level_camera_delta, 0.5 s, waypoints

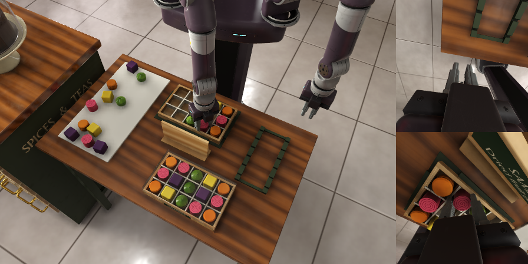R 21 897 586, 0 100 0, -91 0 -40, 37. L 381 826 587, 0 100 -1, -88 0 48, 16. Base. Camera 939, 0 85 52, 100 0 0

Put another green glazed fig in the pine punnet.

R498483501500500500515 L500500500500500500500 B500500500
